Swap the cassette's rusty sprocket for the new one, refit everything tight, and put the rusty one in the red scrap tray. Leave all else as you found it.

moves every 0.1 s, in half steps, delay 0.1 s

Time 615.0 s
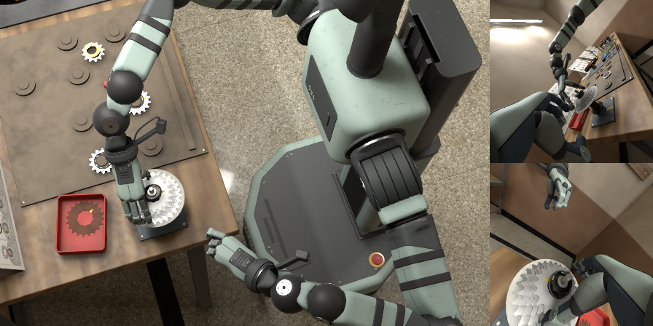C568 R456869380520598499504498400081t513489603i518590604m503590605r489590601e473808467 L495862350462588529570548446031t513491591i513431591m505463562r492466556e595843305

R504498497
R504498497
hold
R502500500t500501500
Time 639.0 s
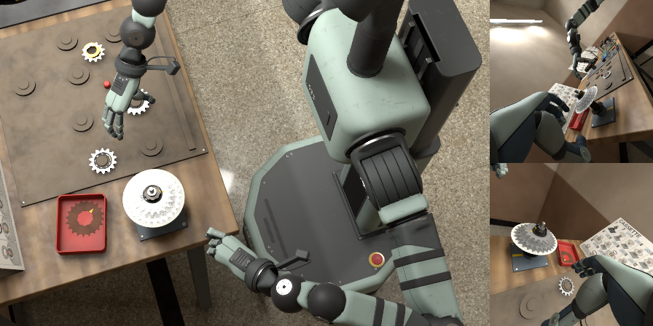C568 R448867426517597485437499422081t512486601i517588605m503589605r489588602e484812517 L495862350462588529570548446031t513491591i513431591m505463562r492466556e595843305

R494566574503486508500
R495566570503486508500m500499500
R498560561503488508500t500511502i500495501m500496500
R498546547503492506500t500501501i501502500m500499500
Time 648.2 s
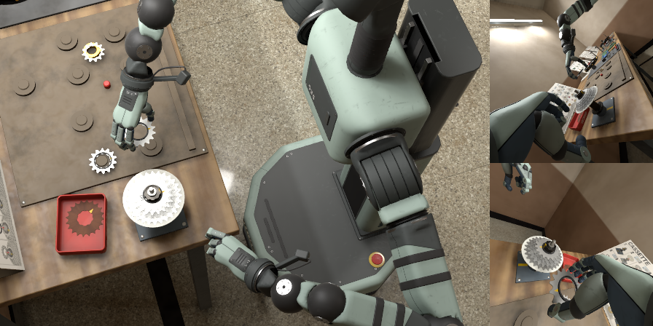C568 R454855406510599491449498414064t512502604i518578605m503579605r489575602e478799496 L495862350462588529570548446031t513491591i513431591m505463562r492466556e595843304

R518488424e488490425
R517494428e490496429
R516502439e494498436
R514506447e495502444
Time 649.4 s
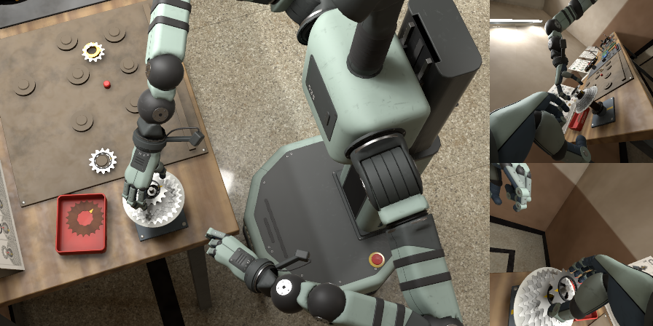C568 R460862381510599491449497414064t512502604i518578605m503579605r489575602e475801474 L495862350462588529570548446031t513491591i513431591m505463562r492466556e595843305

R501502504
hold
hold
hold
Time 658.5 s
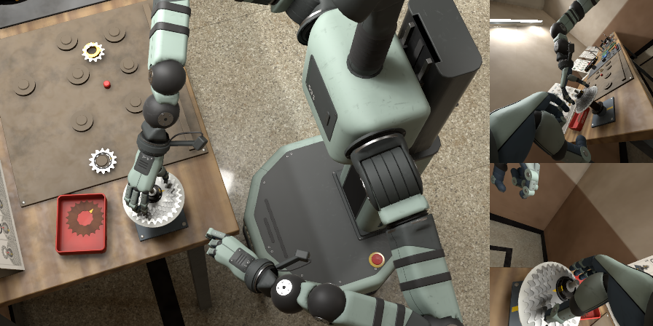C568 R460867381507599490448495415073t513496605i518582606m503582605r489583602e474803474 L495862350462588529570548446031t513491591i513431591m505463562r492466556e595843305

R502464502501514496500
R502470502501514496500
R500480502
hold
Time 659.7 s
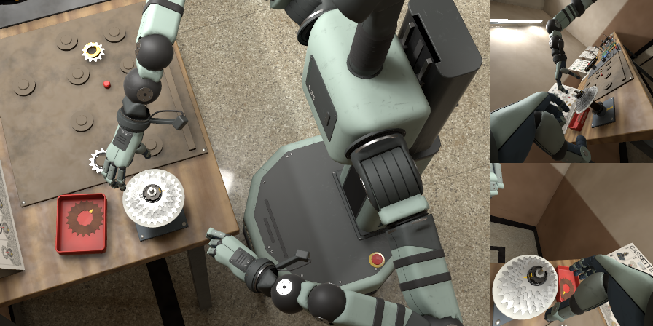C568 R447857393508599490440497420071t513498605i518581605m504582605r489583602e476800484 L495862350462588529570548446031t513491591i513431591m505463562r492466556e595843304

R435524563500498500500t500499499i500501500m500501500
R441542558500494500500m500501500
R453562548500490500500e485548523
R465574536500486500500
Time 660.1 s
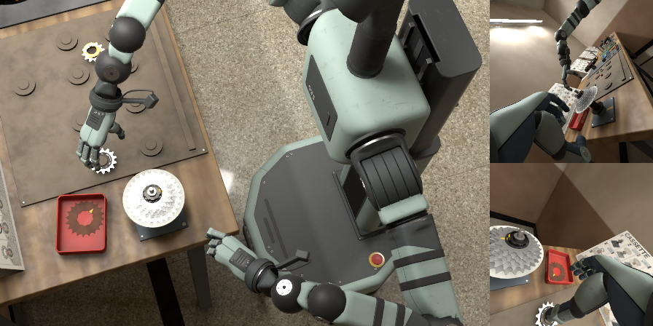C568 R435864404509599490443497418072t513497604i518582605m503582605r489583602e475804490 L495862350462588529570548446031t513491591i513431591m505463562r492466556e595844304

R474580527500484500500
R481580519500484500500
R488564514498488500500
R492546511498492500500
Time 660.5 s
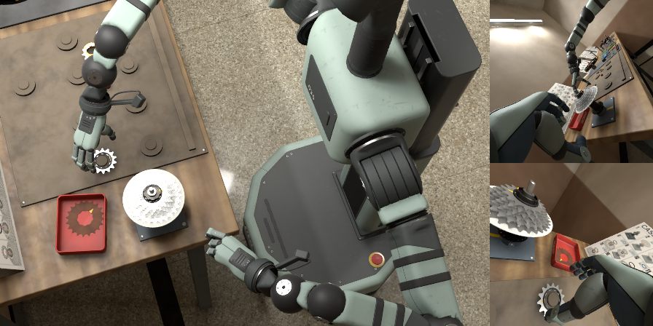C568 R429883410510599491454497411073t513497604i518582605m503582605r489583602e472816492 L495862350462588529570548446031t513491591i513431591m505463562r492466556e595844305

R497524509500496500500
hold
hold
hold
hold
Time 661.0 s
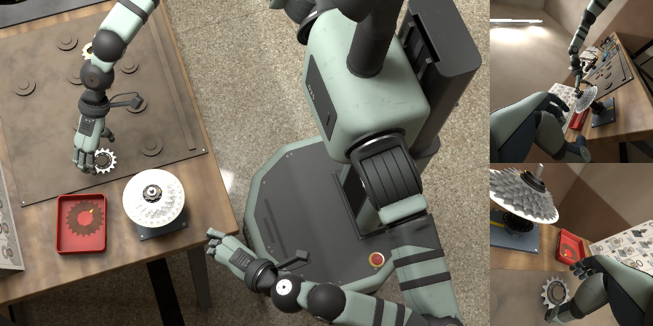C568 R428886410511599492455497411073t513497604i518582605m503582605r489583602e471818491 L495862350462588529570548446031t513491591i513431591m505463562r492466556e595844305

R502514502
R502528502500498500500
R504532501
R504530499
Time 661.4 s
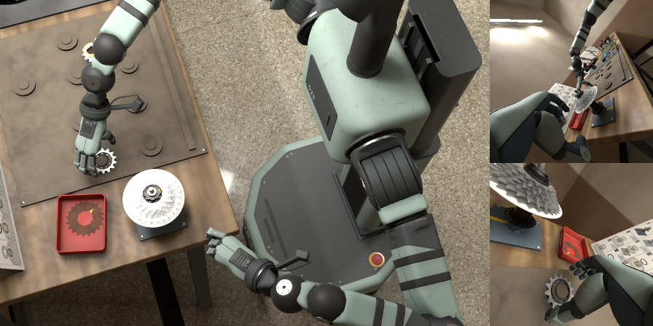C568 R429891410511599492456498410073t513497604i518582605m503582605r489583602e471820491 L495862350462588529570548446031t513491591i513431591m505463562r492466556e595843305

R504524499498498502500
R502514502
R503506504500500500500
hold
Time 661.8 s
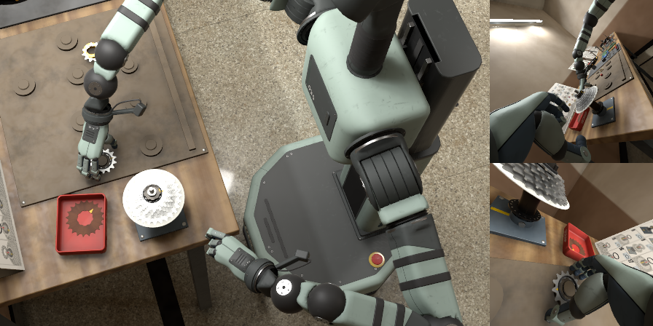C568 R429895410510599492457497410073t513497604i518582605m503583605r489583602e470822490 L495862350462588529570548446031t513491591i513431591m505463562r492466556e595844305

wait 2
R503496504m500499500
hold
R500498502
hold
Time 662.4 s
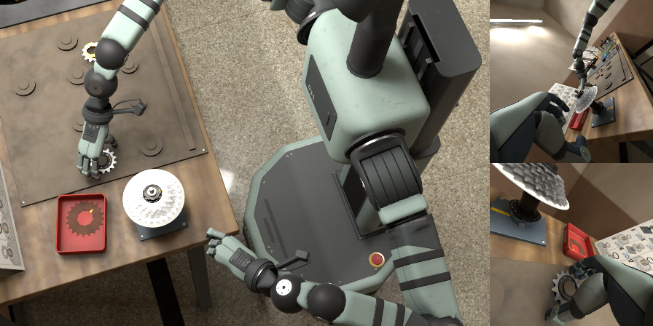C568 R429895410510599492457497410073t513497604i518582605m503582605r489583602e470822491 L495862350462588529570548446031t513491591i513431591m505463562r492466556e595844305

hold
Rt500503500i500498500m500498500r500498500
Rt500507500i500495500m500495500r500495500
Ri500495500m500495500r500495500
Rt500506500i500495500m500495500r500495500
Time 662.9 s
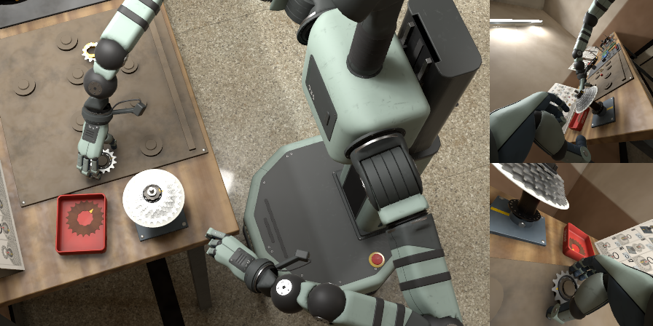C568 R429895410510599492457497410063t513502604i518578605m503578605r489579602e470822490 L495862350462588529570548446031t513491591i513431591m505463562r492466556e595844305

Rt500506500i500495500m500495500r500495500
Rt500506500i500495500m500495500r500495500
Rt500506500i500495500m500495500r500495500
Rt499500500i500495500m500501500r500495500
Rt500505500i500498500m500499500r500496500
hold
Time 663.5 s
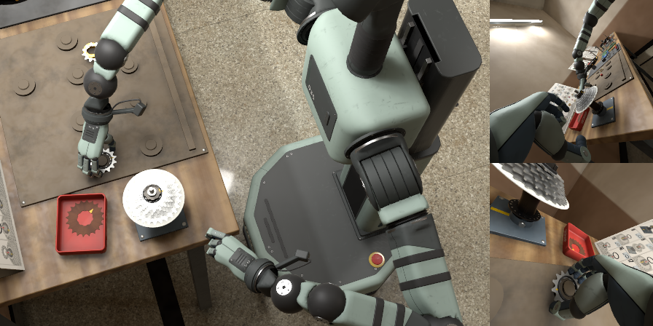C568 R429895410510599492457497410056t513505604i518572605m503575605r490571602e470822490 L495862350462588529570548446031t513491591i513431591m505463562r492466556e595844305

Rt501507500r500498500
Rt500506500
Rt500505500r500499500
hold
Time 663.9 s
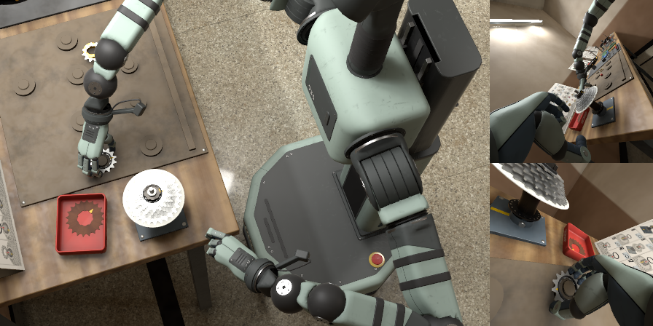C568 R429895410510599492457497410055t513506604i518573605m503575605r489570602e470822490 L495862350462588529570548446031t513491591i513431591m505463562r492466556e595844305

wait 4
R502494502
R502490502
hold
hold
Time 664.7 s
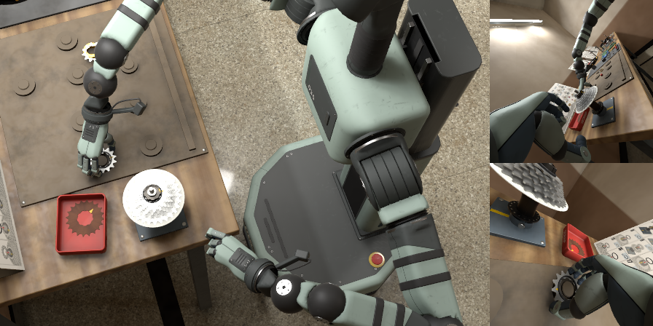C568 R429894410510599492457497410055t513506604i518573605m503575605r489570602e471821491 L495862350462588529570548446031t513491591i513431591m505463562r492466556e595844305

hold
R500496502
R502494502
R502490502
R502488502
R502482502
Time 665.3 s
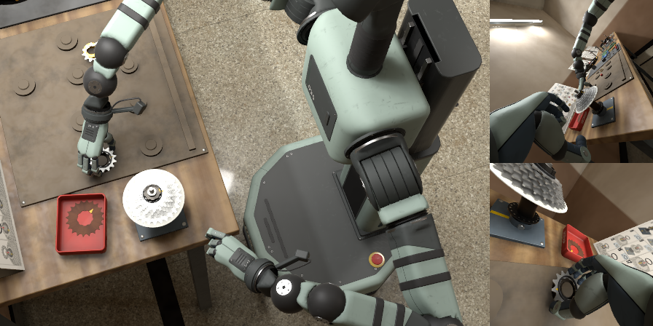C568 R429893410510599492457497410055t513506604i518573605m503575605r489570602e471820491 L495862350462588529570548446031t513491591i513431591m505463562r492466556e595844305

R502478502
R502472502
R502464500e502490500
R506456497
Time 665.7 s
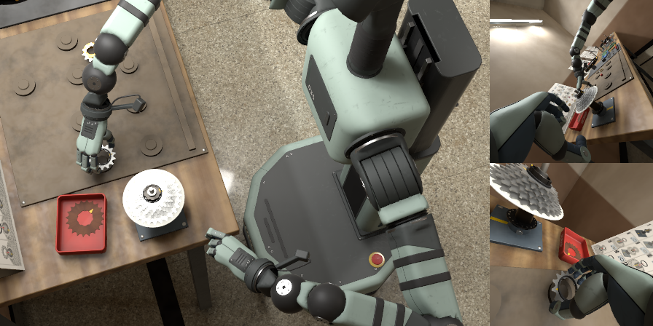C568 R429889410510599492457497410055t513506604i518573605m503575605r489570602e471818491 L495862350462588529570548446031t513491591i513431591m505463562r492466556e595844305

R508452497
R511444494
R516440489
R520436485
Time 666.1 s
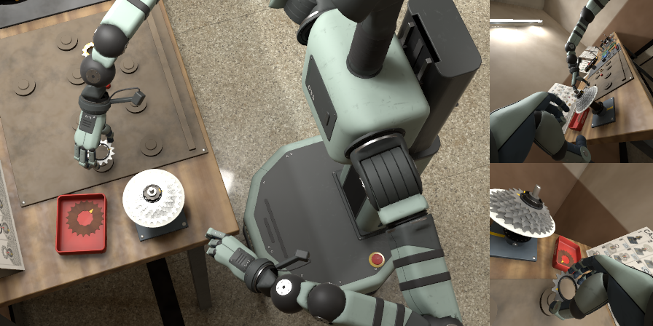C568 R431876409510599492457497410055t513506604i518573605m503575605r489570602e473811492 L495862350462588529570548446031t513491591i513431591m505463562r492466556e595844305

R525436480
R534438472
R541442465
R546450460e504478475
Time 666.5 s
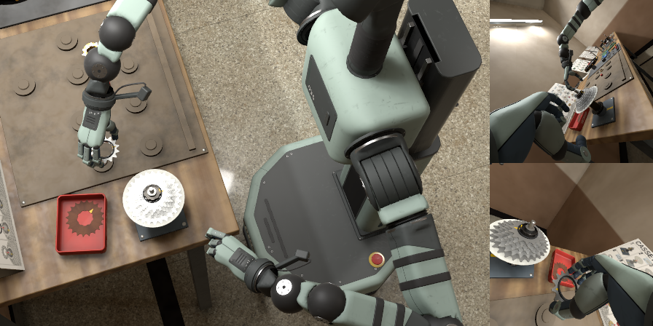C568 R436864404510599492457497410055t513506604i518573605m503575605r489570602e474806490 L495862350462588529570548446031t513491591i513431591m505463562r492466556e595844305

R551458455
R553470453
R551480455
R552488457
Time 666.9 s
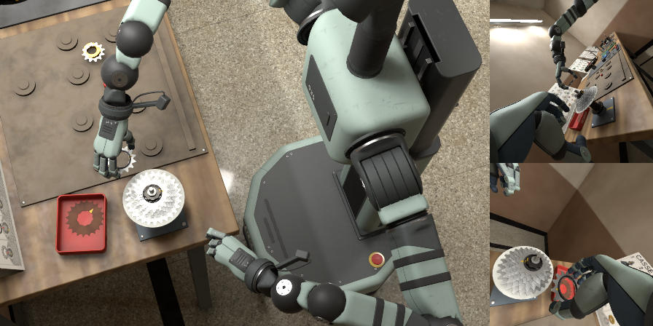C568 R448855392510599492457497410055t513506604i518573605m503575605r489570602e476799483 L495862350462588529570548446031t513491591i513431591m505463562r492466556e595844305

R550494457
R543506465
R534516472
R521524482
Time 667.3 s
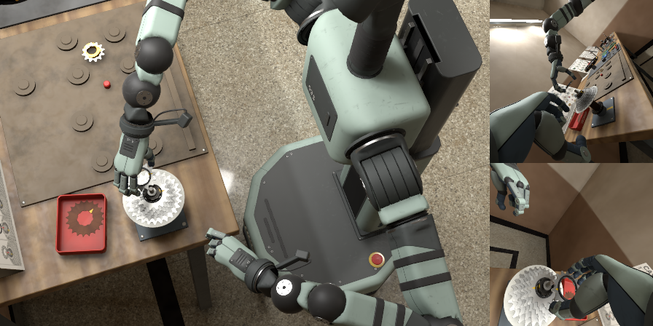C568 R458855383510599492457497410055t513506604i518573605m503575605r489570602e476798476 L495862350462588529570548447031t513491591i513431591m505463562r492466556e595843304

R511530492
R506528499e489522494
R505522503
R501516504
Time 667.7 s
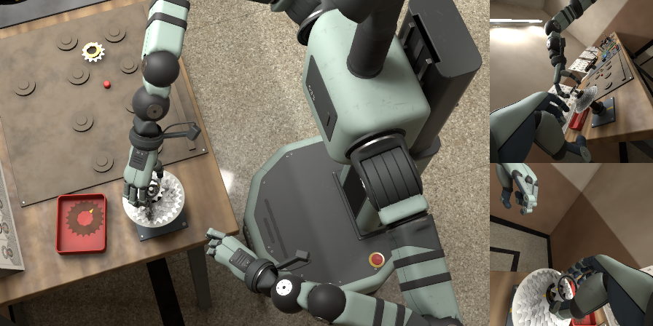C568 R460861381510599492457497410055t513506604i518573605m503575605r489570602e474802475 L495862350462588529570548446031t513491591i513431591m505463562r492466556e595843305

R501510504
R502506502
R502504502
hold
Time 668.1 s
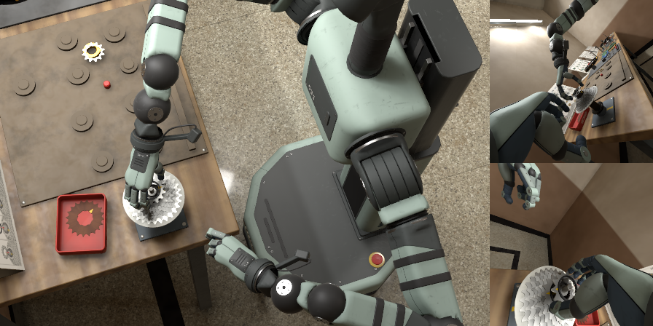C568 R460864381510599492457497410055t513506604i518573605m503575605r489570602e474803475 L495862350462588529570548446031t513491591i513431591m505463562r492466556e595843305

R501500504
hold
hold
R502502502
R502504502
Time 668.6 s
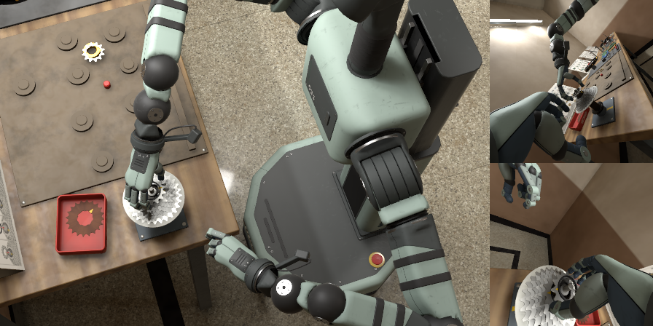C568 R460864381510599492457497410055t513506604i518573605m503575605r489570602e474803475 L495862350462588529570548446031t513491591i513431591m505463562r492466556e595843305

R503506504
R503506504
R503504504
hold
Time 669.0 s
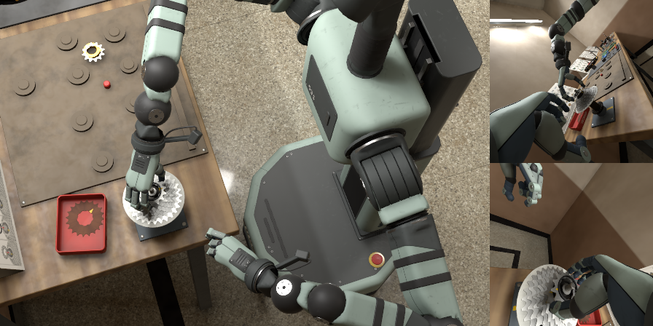C568 R460866381510599492457497410055t513506604i518573605m503575605r489570602e474804475 L495862350462588529570548446031t513491591i513431591m505463562r492466556e595843305

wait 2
R500500502
R500502502
hold
R502502502
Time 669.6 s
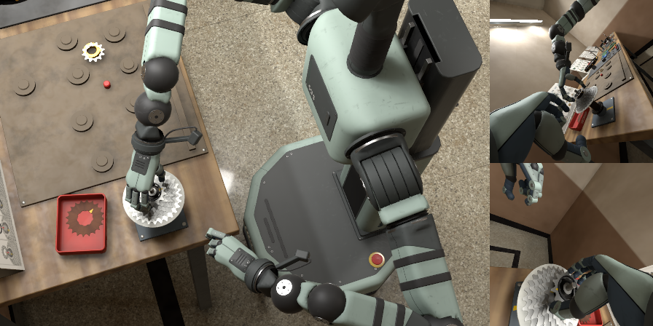C568 R460866381510599492457497410055t513506604i518573605m503575605r489570602e474804475 L495862350462588529570548446031t513491591i513431591m505463562r492466556e595843305

hold
hold
hold
R501498504
